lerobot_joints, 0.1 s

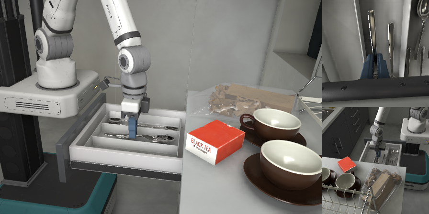R joints 37 29 120 0 31 -37, 421 -268 717, 0 0 -100, -1 100 0, 7. Torso joints 336. Camera 560 -951 1121, -8 91 -41, 99 12 6
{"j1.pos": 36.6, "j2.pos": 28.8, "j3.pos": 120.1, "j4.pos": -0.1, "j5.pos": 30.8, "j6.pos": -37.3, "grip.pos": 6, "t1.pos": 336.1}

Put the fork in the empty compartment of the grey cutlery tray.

{"j1.pos": 38.3, "j2.pos": 26.5, "j3.pos": 117.4, "j4.pos": -0.1, "j5.pos": 36.0, "j6.pos": -39.0, "grip.pos": 0, "t1.pos": 335.9}
